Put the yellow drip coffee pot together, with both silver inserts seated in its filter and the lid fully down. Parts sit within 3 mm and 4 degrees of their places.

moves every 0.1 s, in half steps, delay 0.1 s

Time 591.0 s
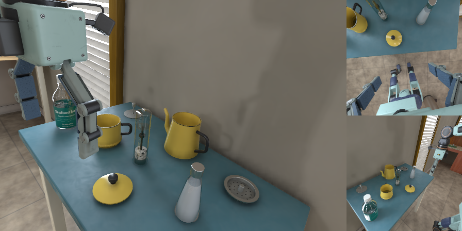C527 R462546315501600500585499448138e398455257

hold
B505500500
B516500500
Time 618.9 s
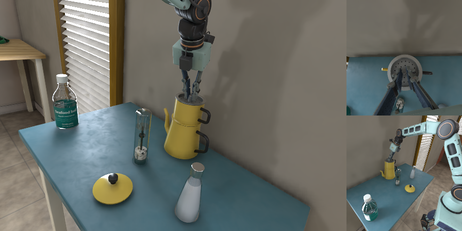C527 R524556408518592536589500455018e451472322

hold
R500488500
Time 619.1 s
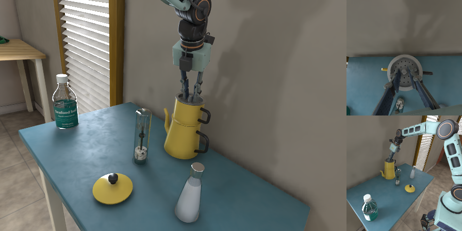C527 R524556409518592536589500455026e451472322

R500472500
R498456494
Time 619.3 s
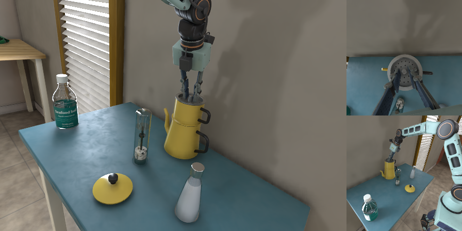C527 R524556409518592536589500455026e451472322

R496446483498498501500
R489448462498496501500
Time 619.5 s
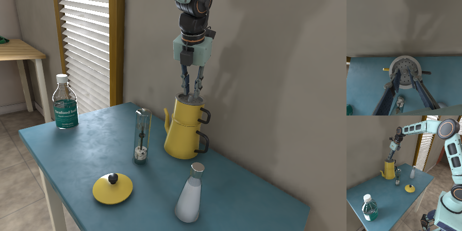C527 R524551408518592536589500455026e450471322

R479468435498492501500
R465490415496488501506
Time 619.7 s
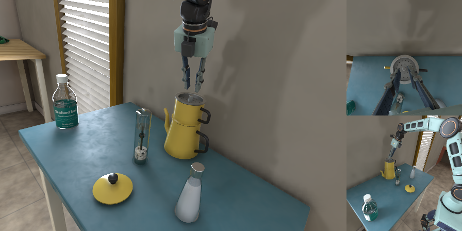C527 R523545405517592535590500456026e448469319

R461508408494486502500
R455526410495486503512
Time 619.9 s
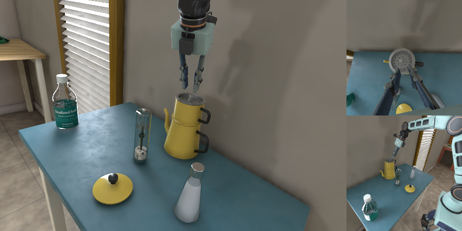C527 R520544395516592535592500460026e444465312

R451536412493486504500
R449544416492484503506
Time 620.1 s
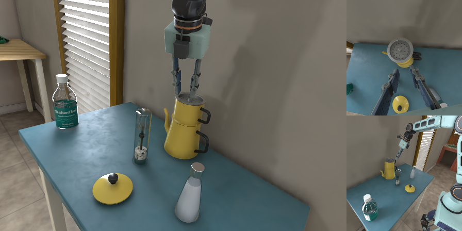C527 R515546386513593534594500465038e440462306

R447550424492484503500
R442558431492484503506
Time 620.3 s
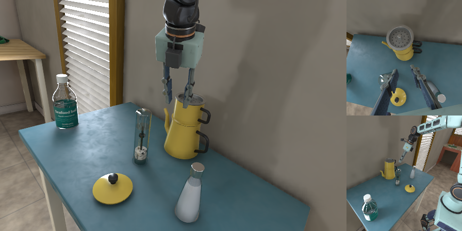C527 R510550376511594533595499470044e436459301

R440560439494484502500
R437564445494484502506
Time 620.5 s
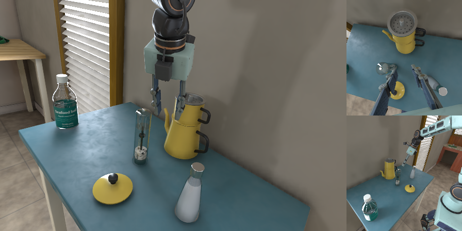C527 R504557369508595531597499476049e432458298

R437568453492486503500
R434572458492484503500
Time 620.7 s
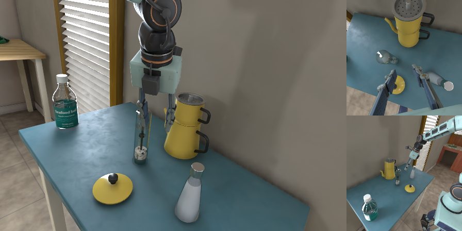C527 R497563362507595530598499482055e429457295

R434572465494484502500
R433574468494486502500
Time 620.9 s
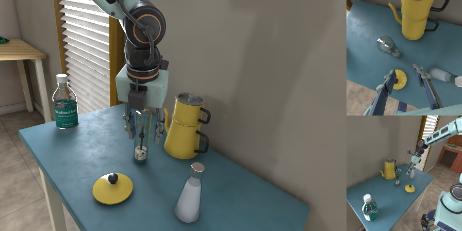C527 R490571358504596528599499487055e427456294

R438570472496490501500
R447560475496492501500
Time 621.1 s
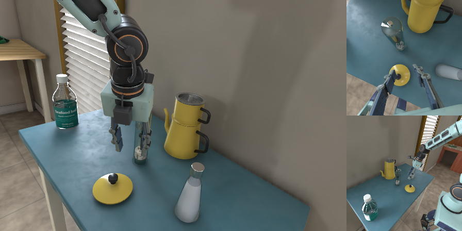C527 R483579354503597526600499493055e426456294

R462542479
R477526487
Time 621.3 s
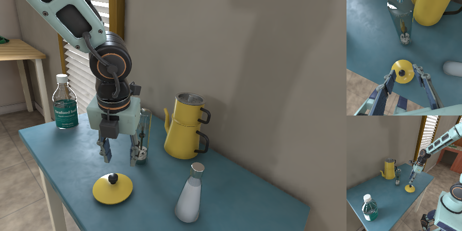C527 R477586351502597525600499496055e427456295

R488510493
hold
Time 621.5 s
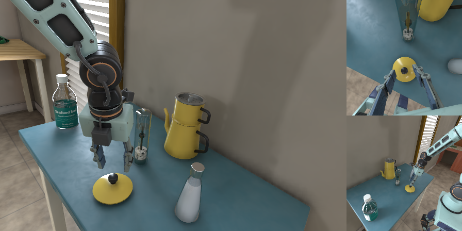C527 R474589349502597524600499496055e427456295

hold
hold
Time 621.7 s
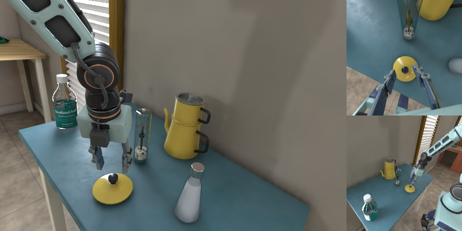C527 R473589349502597524600499496055e426456295

R502516499
R502530499500500500493
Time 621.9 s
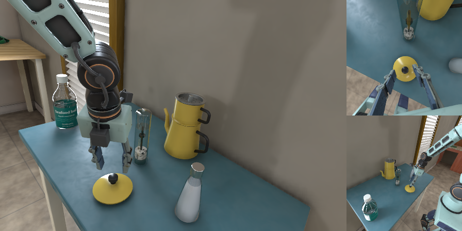C527 R474589349502597524600499496055e426456295

R500538500
R500538500500500500486
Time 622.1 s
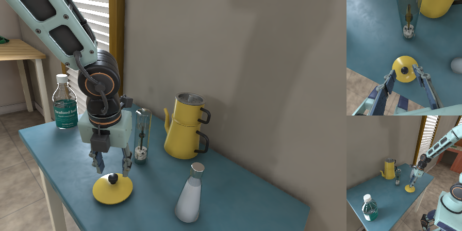C527 R474593349501597524600499496052e429457296

R500532500
R500522500
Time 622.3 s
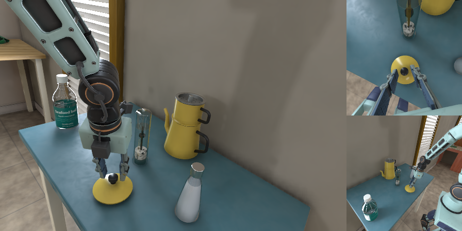C527 R474598349501597524600500496041e432458298

R500510500
hold
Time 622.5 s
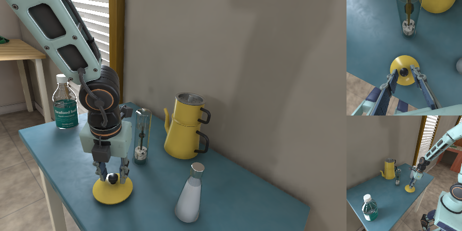C527 R474599349501597524600500496041e435459300

hold
R500500500500500500460
hold
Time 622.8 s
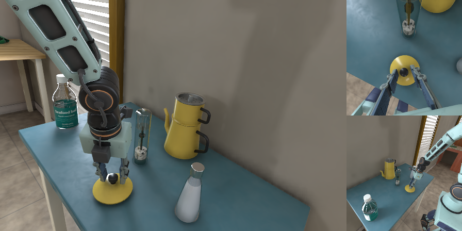C527 R474600349501597524600500496041e435459300

hold
hold
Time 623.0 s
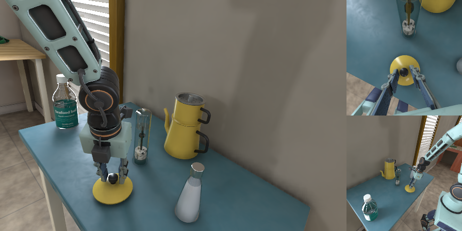C527 R474600349501597524600500496031e435459300

hold
hold
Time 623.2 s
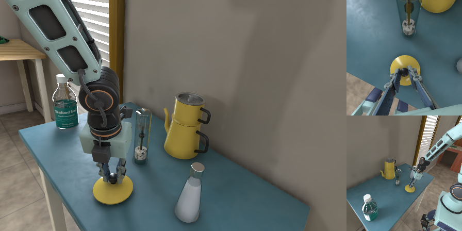C527 R474600349501597524600500496025e435459300

hold
hold
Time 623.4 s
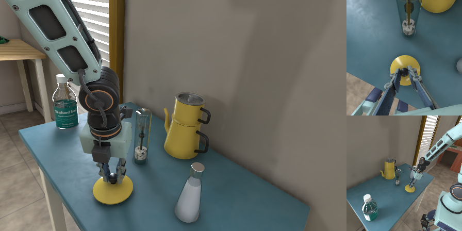C527 R474600349501597524600500496024e435459300

R500496500
R500480500
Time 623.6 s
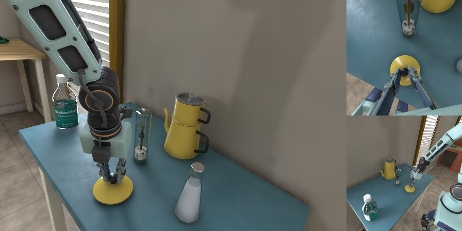C527 R474600349501597524600500496024e435459300

R503460501
R519436504500504500500
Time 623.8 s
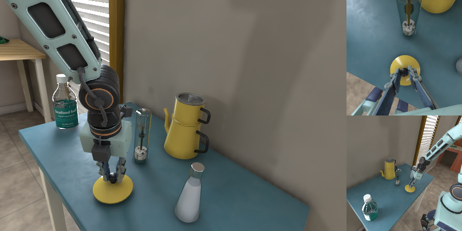C527 R474598349501597524600500496024e434458299

R539420508500508500500
R555414511500514500500
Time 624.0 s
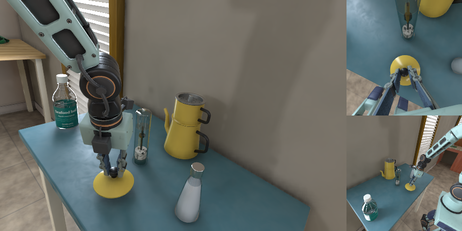C527 R475592349502597524600499495024e429457296

R566418516500520500500
R572420522500522500500
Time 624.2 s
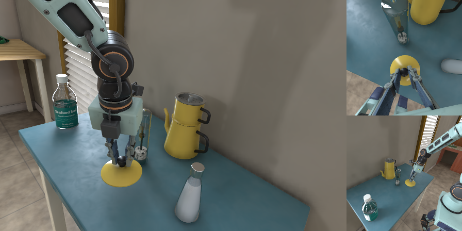C527 R479584350502597524600499492024e426456294

R574422528500522500500
R573424533500522500500
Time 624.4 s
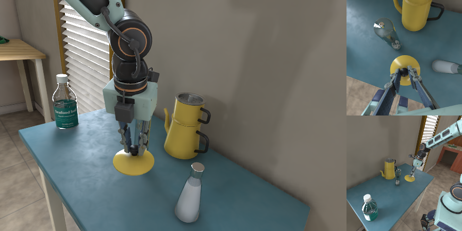C527 R489573353505597524598500482024e426456294

R571424539500524500500
R569428546500524500500
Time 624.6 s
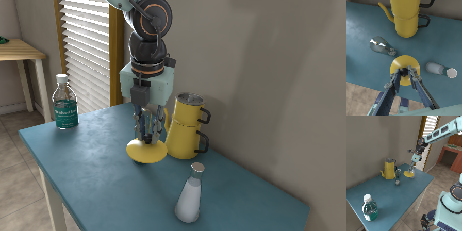C527 R497565357506597523597500474024e428456295

R563430552502522499500
R557432561502522499500
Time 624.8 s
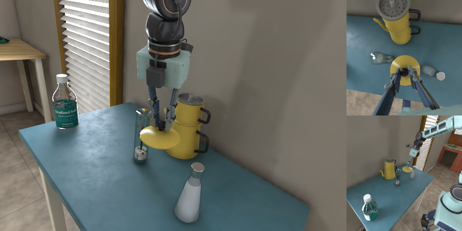C527 R502559360508597522594500467024e431458298

R551434569502522499500
R543442579501522497500
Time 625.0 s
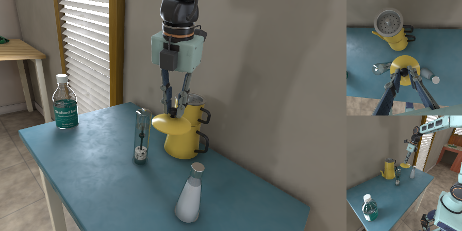C527 R510549368510597522591500458024e435459302

R537448588502522499500
R529458598502524499500
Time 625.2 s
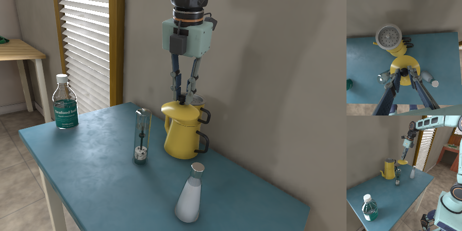C527 R515543376512597521587500450024e439461307

R525470603502522499500
R522484603502518499500
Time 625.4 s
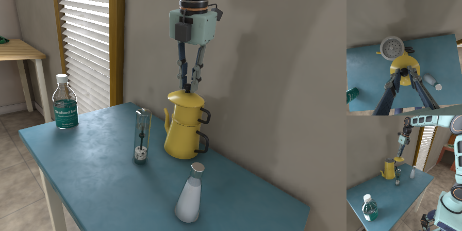C527 R518538387513597520582500443024e444465314

R524498594502514499500
R524506573502508499500
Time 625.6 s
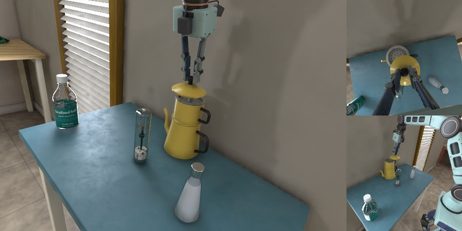C527 R520536395514597519578500438024e449471322

R519508550
R511504524
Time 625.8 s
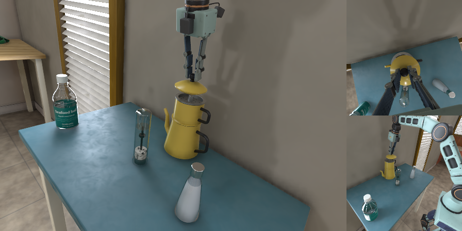C527 R523537406515597518575500434024e453478329

R504500507502500499500
R500500500
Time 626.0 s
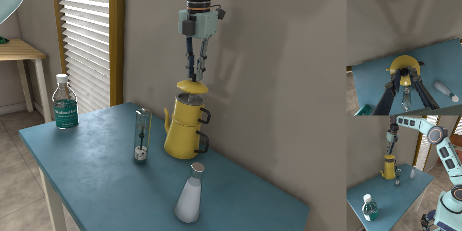C527 R524538409515597518575500434024e455480332

hold
R500502500
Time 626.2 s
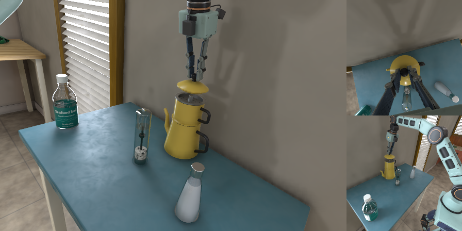C527 R524537409516597518575500434024e454480332

R500516500
R500532500
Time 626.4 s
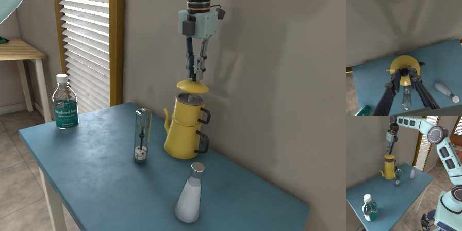C527 R524538409516597518575500434024e454480332

R500536500
R500534500
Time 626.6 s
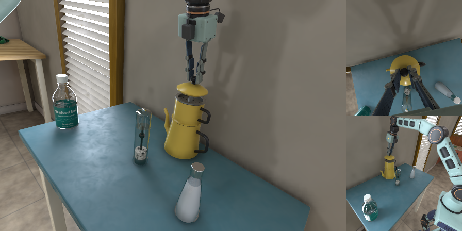C527 R524541409516597518575500434024e454480332

R500528500
R500522500
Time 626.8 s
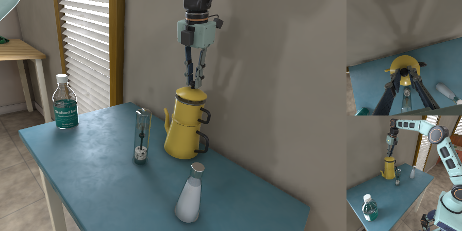C527 R524545409516597518575500434024e454480331

R500512500
hold
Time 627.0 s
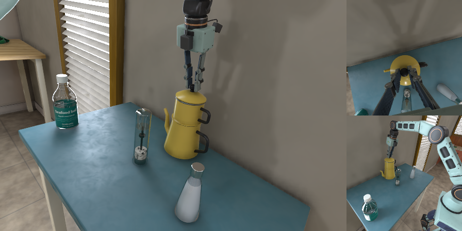C527 R524547409516597518575500434024e454480331

hold
hold
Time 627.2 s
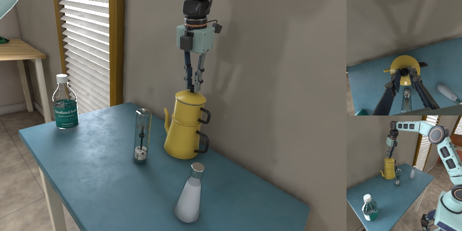C527 R524547409516597519575500434024e454480331

R500504500500500500520
hold
hold
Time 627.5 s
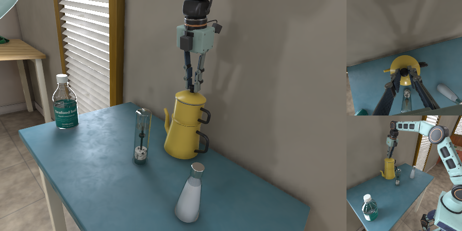C527 R524547409516597519575500434024e454479331

hold
hold
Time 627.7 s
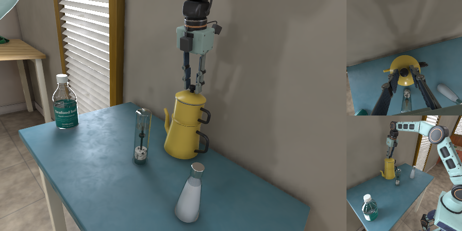C527 R524548409516597518575500434036e454480331

hold
R500490500
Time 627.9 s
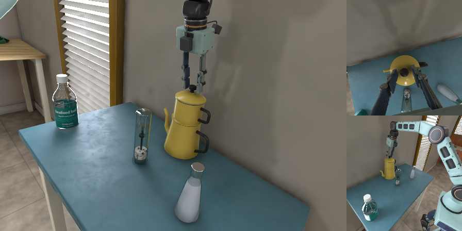C527 R524548409516597518575500434044e454479331

R500470500
R497448495500500500529
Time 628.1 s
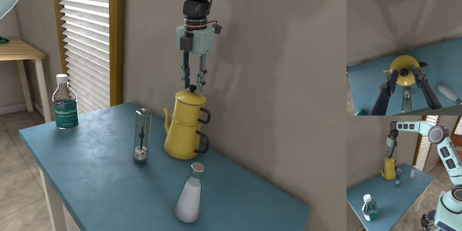C527 R524547409516597518575500434044e454479331

R488428486
R475422469500500500540
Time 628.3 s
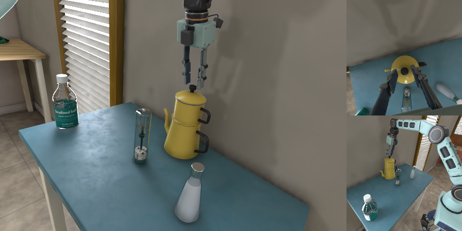C527 R524542409516597519575500434044e454479331

R459430453500500500540
R454446449500500500540
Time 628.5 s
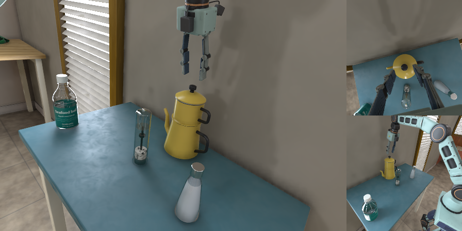C527 R523535407516597519575500434058e451476328

R461462459500500500540
R476480475498500501540
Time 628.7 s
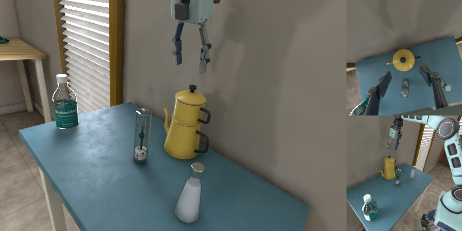C527 R517527400516597519575500434092e446470323

R492494491498500501532
hold
